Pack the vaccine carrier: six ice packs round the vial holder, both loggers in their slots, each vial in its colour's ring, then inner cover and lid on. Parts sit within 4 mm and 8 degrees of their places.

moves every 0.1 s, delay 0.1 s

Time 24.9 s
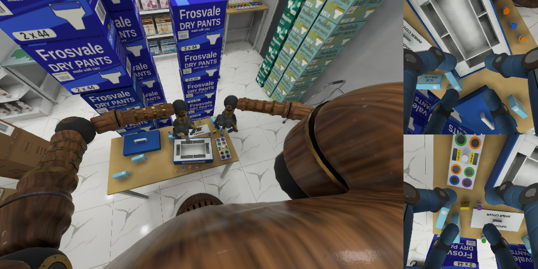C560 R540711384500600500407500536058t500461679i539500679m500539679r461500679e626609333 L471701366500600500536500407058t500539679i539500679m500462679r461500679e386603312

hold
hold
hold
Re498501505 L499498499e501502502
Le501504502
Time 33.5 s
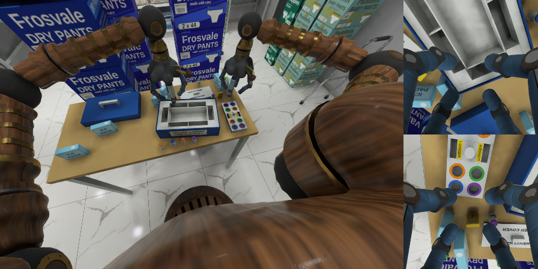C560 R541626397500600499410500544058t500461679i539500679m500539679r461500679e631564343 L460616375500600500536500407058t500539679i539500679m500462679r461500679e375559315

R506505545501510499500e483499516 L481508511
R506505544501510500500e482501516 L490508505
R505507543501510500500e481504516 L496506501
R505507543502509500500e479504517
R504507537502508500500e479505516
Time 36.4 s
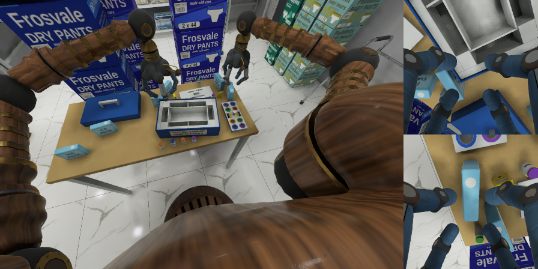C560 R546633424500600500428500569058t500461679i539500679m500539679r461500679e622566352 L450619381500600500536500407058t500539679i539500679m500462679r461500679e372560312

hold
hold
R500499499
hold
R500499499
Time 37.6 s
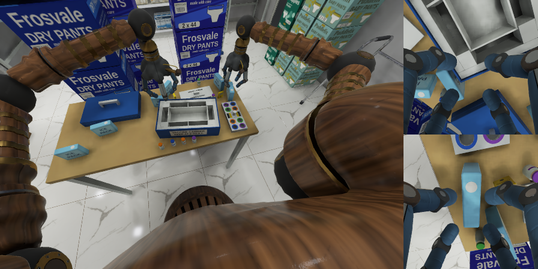C560 R546639424500600500428500569058t500461679i539500679m500539679r461500679e622569351 L450620381500600500536500407058t500539679i539500679m500462679r461500679e372560312

R499520499e497510501
R499514498
R500507498
R500501499
hold
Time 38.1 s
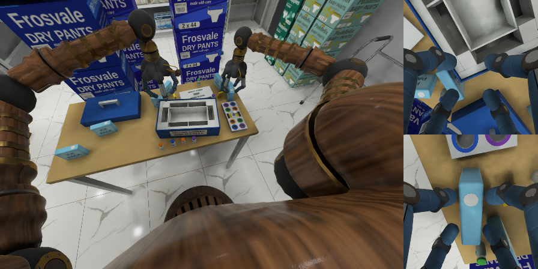C560 R546648424500600499428500569058t500461679i539500679m500539679r461500679e621574351 L450620381500600500536500407058t500539679i539500679m500462679r461500679e372561312

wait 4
R499498498
hold
hold
hold
Rt500504500i495500500m500495500r505500500
hold
Rt500504501i494500500m500494500r506500500
Rt500504501i494500500m500494500r506500500
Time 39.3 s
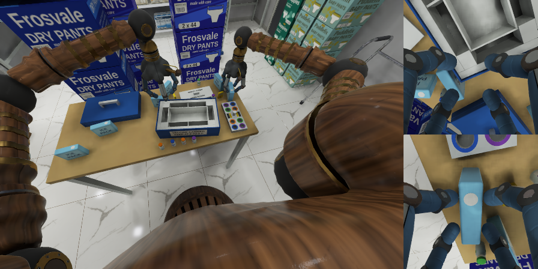C560 R546648424500600500428500569052t500464679i536500679m500536679r464500679e621574351 L450620381500600500536500407058t500539679i539500679m500462679r461500679e372561312

Rt500505500i494500500m500494500r506500500
Ri499500499m500499499r501500499
Rt500504498i494500497m500494497r506500497
Rt500507497i490500495m500489495r510500495
Rt500507496i488499495m500487495r512500495
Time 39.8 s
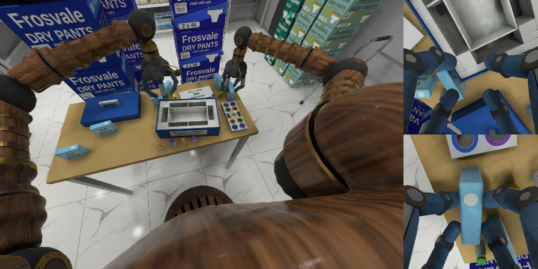C560 R546648424500600500428500569045t500468679i532500679m500533679r468500679e621574351 L450620381500600500536500407058t500539679i539500679m500462679r461500679e372561312

hold
R500495499r510501496 L495499496
R500490499t500507497m499490496r510502496 L487500491500498500500
R499483498 L476501485500495500500
R498476497 L464502478500493500500e472503477
R496471494499500500500 L457503474500493500500e466501470
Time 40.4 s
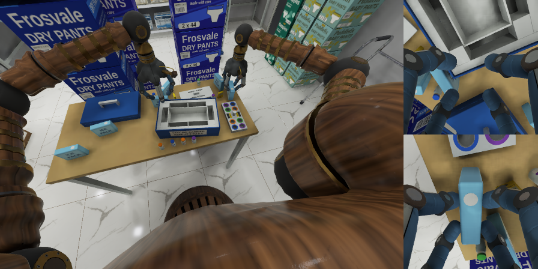C560 R546643423500600500428500569043t500468679i531500679m500531679r469499679e621571351 L443621376500600500541500409058t500539679i539500679m500462679r461500679e363562305

R493469489 L455503473500492500500
R489472484498499500500e496487504 L455503474500492500500
R486476479e496486504 L455503474500492500500
R483480475498500500500 L455504473499491500500
R482483472498500500500 L454504473499491500500e475506462
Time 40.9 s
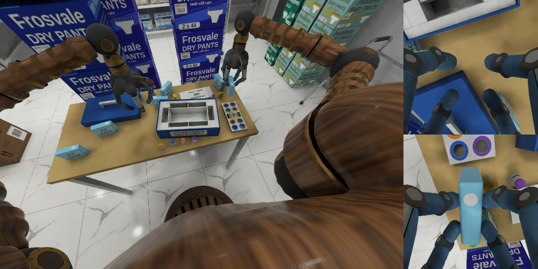C560 R541630417500600498427502569043t500468679i531500679m500531679r469499679e622565351 L420623364500600501553501415058t500539679i539500679m500462679r461500679e348564288

R481485472498499500500 L454503473499492500500e477502461
R480488471498499500500 L455503473499492500500e479505460
R479491470497499500500 L455503474500492500500e481504459
R480491470 L455503474500492501500
R480492470498500500500 L454504473499492501500
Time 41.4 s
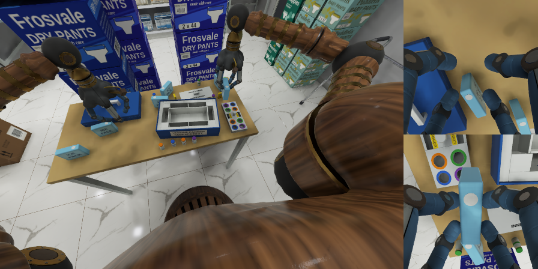C560 R531623402500600494427504568043t500468679i531500679m500531679r469499679e621562353 L395625349501600501566500425058t500539679i539500679m500462679r461500679e334567264

R480492471497500500500 L455503473499492500500
R480493471497499500500 L455503473500491500500e490504459
R480494470498499500500e490497508 L455504474500491501500e492501461
R481495471498499500500e489497508 L455504474500492501500e494501462
R483496474498499500500m499489495r510503496e489499508 L456504473500492500500e496502463
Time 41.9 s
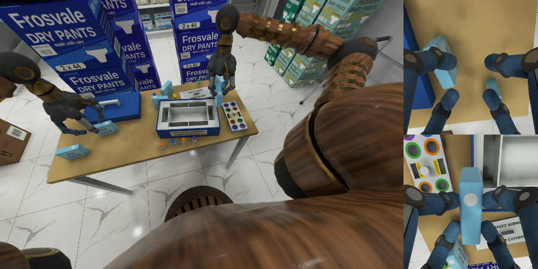C560 R520620385501600491426507567043t500468679i531500679m500531679r469499679e617560356 L370628335500600500578500437058t500539679i539500679m500462679r461500679e328569239

R485497477498500501500e490501506 L456504473499492500500e498504466
R488499481498500501500e491501506 L456505474499492500500e499503467
R493501487 L459506476500492501500e500502469
R496503493499500500500 L464506479500493501500
R499504496 L474507484500495501500
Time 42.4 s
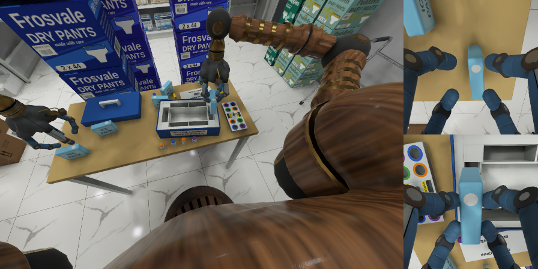C560 R512619374501599489426508566043t500468678i531500679m501531679r469500679e613560359 L345631321501600500587500450058t500539679i539500679m500462679r461500679e327571218

L484508490500496501500
L493506495
hold
hold
hold
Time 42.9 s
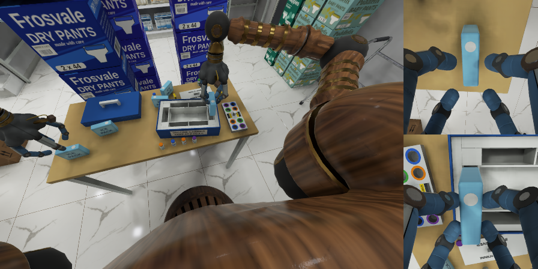C560 R512621373501599488426509566043t500468678i531500679m501531679r469500679e613561359 L336634316500600500589500455058t500539679i539500679m500462679r461500679e327573212

hold
hold
R502499500 L502498500
Ri489498495m498489495r510503496
L502499499
R501499499
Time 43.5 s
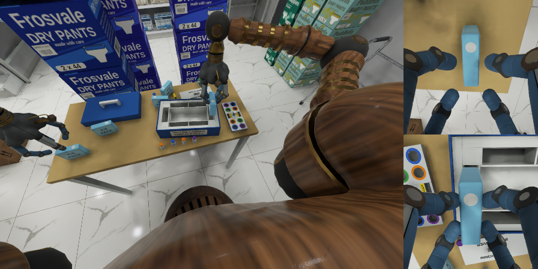C560 R512621373501599488426509566043t500468679i531500679m501531679r469500679e613561359 L336634316500600500589500455058t500539679i539500679m500462679r461500679e327573212

hold
R501500499 L501500500
R501506499 L502508500500499500500
R500511500 L502517500
R500512500 L502522500e501510503
R501510499 L502523500e501510502
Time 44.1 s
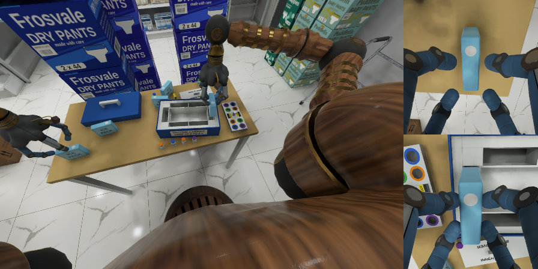C560 R512624374501599488426509566043t500468679i531500679m500531679r469500679e613563359 L337638316500600500590500456058t500539679i539500679m500462679r461500679e328575213

R501507500 L501519499
R501506501 L501513499
R501506500501500500500 L501507499
R501507498503500501500 L501502499
R501510495505500501500
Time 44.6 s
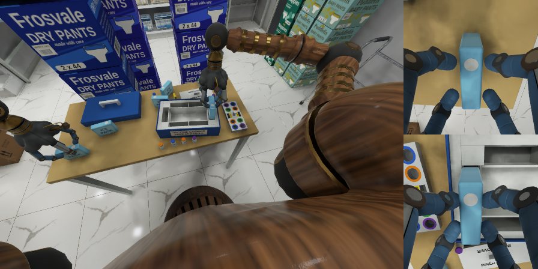C560 R512629374501599488426509566043t500468679i531500679m500531679r469500679e613566359 L337648317500600500590500456058t500539679i539500679m500462679r461500679e328580212

R502514493507500500500
R502516494507500500500e502504498
R501517495506500501500e504506497
R501516497e502508498
R501513498501500500500i490498496m497489495r510504496
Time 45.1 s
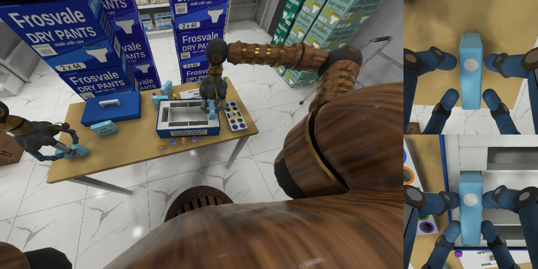C560 R512637372500600500426500567043t500468679i531500679m500531679r469500679e616569357 L337648317500600500590500456058t500539679i539500679m500462679r461500679e328580212

R501509499
R500506499
hold
hold
hold
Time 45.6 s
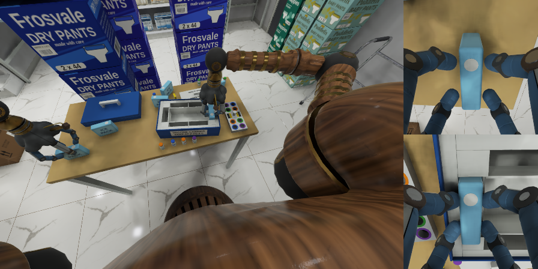C560 R512642372500600500426500567043t500469678i531500679m500531679r469500679e615572357 L337648317500600500590500456058t500539679i539500679m500462679r461500679e328580212

R501500500t500503499i495499498m498494498r505502498 Lt500495500i494500500m500505500r506500500
Rt500501500i499500500m500499500r501500500
Rt500499500i501500500m500501500r499500500 Lt500495500i494500500m500506500r506500500
Rt500498500i501500500m500501500r498500500 Lt500495500i494500500m500506500r506500500
Rt500497500i502499499m499502499r497500500 Lt500495500i494500500m500506500r506500500
Rt500496500i502499499m499502499r496501500 Lt500498499i497500498m500503498r504500498
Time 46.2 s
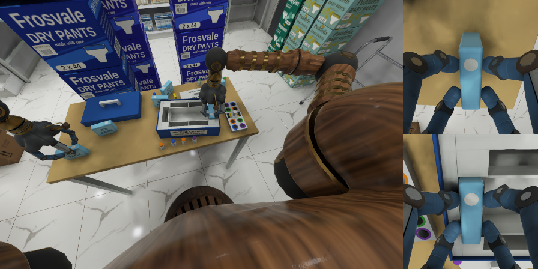C560 R512642372500600500426500567047t500467678i534501679m501533680r468499679e615572357 L337648317500600500590500456046t500533679i533500680m500467680r467500680e328580212

Rt500496500i503499499m499503499r496501500 Lt500496497i492500496m500507496r508500496
R501500499t500496500i502500500r496501500 Lt500493496i488500494m500511494r512500494
R501497499m500501500 L503495500r511500495
R501491499 L507488501i489501495
R500486500t500499501m500501501 L518483504500501500500
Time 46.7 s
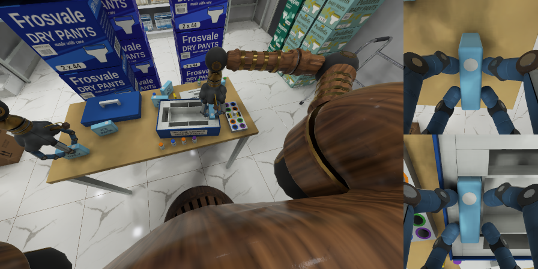C560 R512641372500600500426500567054t500463678i536500678m500536678r463500678e616572357 L338647317500600500590500456043t500532678i531500679m500469678r469501679e328580212

R497483503500501500500t500502500i497500499m500496499r504500499 L533481508500502499500r510499496e498493517
R490485509500503500500t500501500i501500500m500501500r500500501 L543482511500503499500i490501496e498493523
R481490515500504500500m500501500 L547485512500503499500e498494525
R475494520500505500500r499500501 L548487512500503499500e499495528
R472495522500506501500 L549487513500503499500
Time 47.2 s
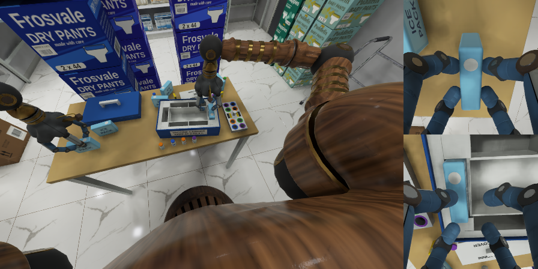C560 R505634377500600500429500570054t500463678i536500678m500536679r463500679e610567361 L358638322501600500588499452043t500532678i531500679m501469678r469500679e327576221

R471496523500506501500 L549487513500503499500
R471497523501506500500e467497516 L549487512500503499500m499509497
R471497523501506500500e469496514 L549488512500503499500
R471497522501505501500e467496513 L549488512501503498500
R471498522501505501500 L549488513501503498500e508497540
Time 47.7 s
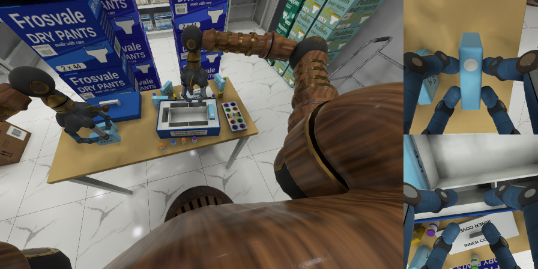C560 R489633390500600499438501578054t500463678i537500678m500536679r464500679e593567369 L385632330502600500585498447043t500532678i531500679m500469679r469500679e329575240

R471498523501506500500 L549488512500503499500e510495543
R471497524501506500500 L549487512500503499500e513492545
R471498523501506501500 L549488513500503499500e515495545
R471498523501506501500 L549487513500503498500e518496545
R471498523501505501500 L549488512501503498500e519495542
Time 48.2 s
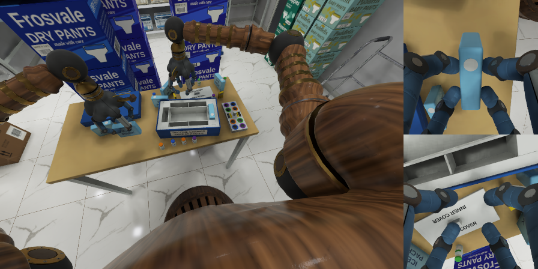C560 R472632403501600499447501585054t500463678i537500678m500536679r464500679e574564375 L413625337503600500582497442043t500532678i531500679m500469679r469500679e335570263

R471498523501505501500 L549488512501503499500e521494542
R471498523502506501500 L549488512500503499500e526494544
R471499523502506500500 L549489512500503499500e527495542
R471499523501506500500 L549490513501503498500e528495539
R471499522501505501500 L549491513501503498500e531496538
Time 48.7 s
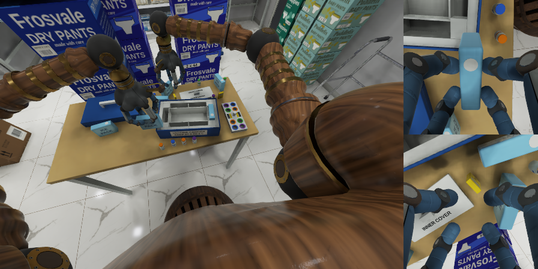C560 R455632417501600499457501590054t500463678i537500678m500536679r464500679e553563377 L440620344505600500578496438043t500532678i531500679m500469679r469500679e348566288

R473498521502505501500 L549491512501503499500e532496536
R477500518502505501500 L546495510501503499500i490502496m498509496r510498496e533498533
R481502515501504500500 L540500509500503499500e528501526
R487504510501502500500 L529504507e520505518
R493504505502501501500 L515508503501501499500e510507508
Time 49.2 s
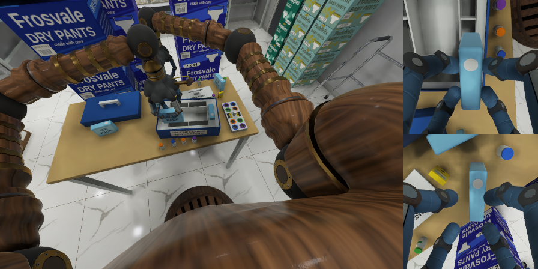C560 R441633427500600499465501594054t500463678i537500678m500537679r464500679e533564375 L465619351506600500575495434043t500532678i531500679m500469679r469500679e366564307

R498507500 L505509500e503509502
Le499502499
L500500498
hold
hold
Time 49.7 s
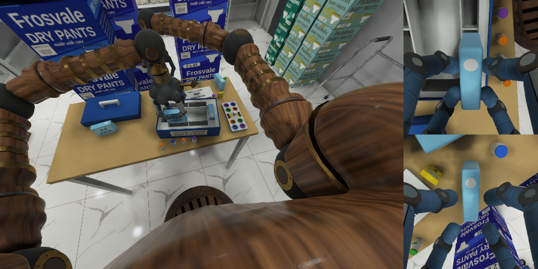C560 R440634428500600500465500594054t500463678i537500678m500537679r464500679e531564375 L467621351507600500574495433043t500532678i531500679m500469679r469500679e369565309

hold
hold
R500498499 L499498499
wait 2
R500499498 L500499499
hold
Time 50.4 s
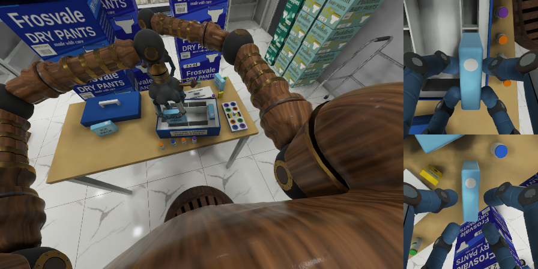C560 R440634428500600500465500594054t500463678i537500678m500537679r464500679e531564375 L467621352507600500574495433043t500532678i531500679m500469679r469500679e368565309

R500501499t500498500i502500500m500503500r497500499 L500500499
R500508499500501500500 L500505499
R501517498r498500500 L500511500500499500500
R501523498 L500512500
R501524499 L500510499
R500519499 L499508498
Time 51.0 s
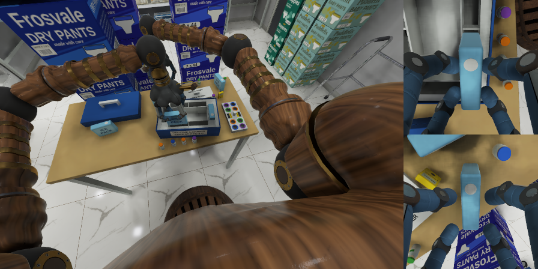C560 R440641428500600500466500594059t500461678i539500678m500539679r461500679e531568375 L467625352507600500575495434043t500532678i531500679m500469679r469500679e368568309

R500514498 L499506498
R501506498 L499505499
R501501499 L500507499500500501500
L502510499500500503500
L504513499500500504500
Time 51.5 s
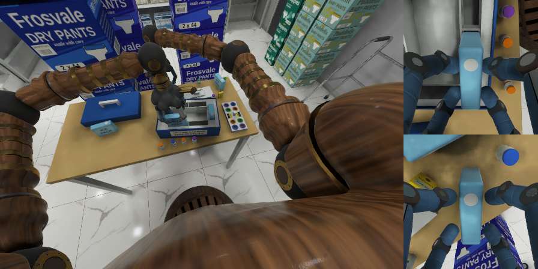C560 R440648428500600500466500594059t500461678i539500678m500539679r461500679e531572375 L466630352506600500575496434043t500532678i531500679m500469679r469500679e369571309

L504516499500500504500e509500507
L503517499500500504500e508502506
L502514499i490503495m497509496
L501512499
L500509499
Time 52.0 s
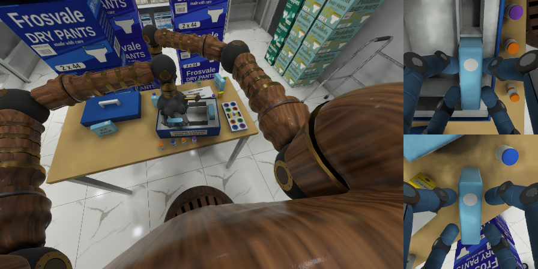C560 R440648428500600500466500594059t500461678i539500678m500539679r461500679e531572375 L468639352500600500575500434043t500532678i531500679m500469679r469500679e372572311

L500505498
L500502499
hold
hold
hold
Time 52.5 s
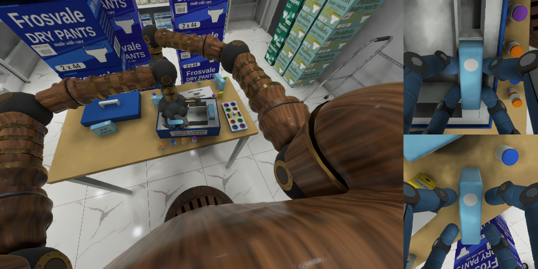C560 R440648428500600500466500594059t500461678i539500678m500539679r461500679e531572375 L468642352500600500575500434043t500532678i531500678m500469678r469501679e372574311

hold
Rt500504500i496500500m500495500r505500500 Lt500497499i495501498m499504498r505499498
Lt500501500i499500500m500501500r501500500
Rt500504500i496500500m500495500r505500500 Li501500500m500499500r499500500
Rt500504500i496500500m500495500r505500500 Lt500502500i501500500m499498500r498500500
Rt500504500i496500500m500495500r505500500 Lt500502500i502500499m499498500r497500500
Rt500504500i496500500m500495500r506500499 Lt500503500i502501499m499497500r496500500
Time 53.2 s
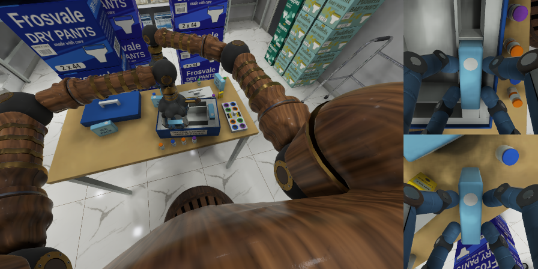C560 R440648428500600500466500594048t500467679i534500679m500533679r467500679e531572375 L468642352500600500575500434048t500534679i533500679m501467679r468501679e372574311

Rt500501500i499500500m500498499r503500499
Rt500503498i495500498m499494497r507500497
Rt500506497i490500496m499489495r511500495 Lt500501500
Rt500507497i490500495r511500495
R500496498 L499495498t500501500
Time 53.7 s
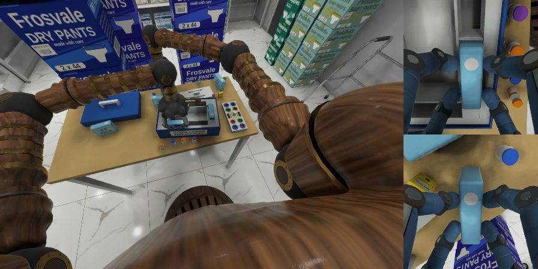C560 R440648428500600500466500594043t500468678i532500678m501531678r469499679e531572375 L468642352500600500575500434052t500536678i535501678m500464679r465501679e372574311

R501490498m499491496 L497487498
R501480499500501500500r510502496e495490500 L488482499500499500500r498500500
R500472499500504500500i492499497e494485500 L472482499500497500500i501500500
R501466495500509499500e496484500 L459486498500496500500m500499500r499499500
R504464489500515498500 L451491498500495500500i501499501
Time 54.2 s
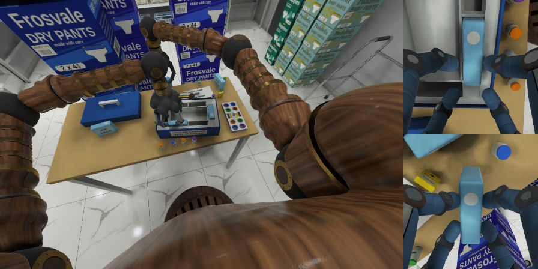C560 R440639428500600500471500596043t500469678i532500678m501531678r469500679e531568375 L459635352500600500577500436053t500537678i536501678m500464679r463501679e367571307

R508464484501519499500 L449493499500495500500e469496469
R513470478501520499500e517485504 L449495499500496500500e469496467
R517476473501520499500e521488501 L449496499500496501500e474498468
R518482469500520499500e521493502 L449497499500495501500e476501468
R519487468499519499500e521496501 L449498499500495501500e478499468
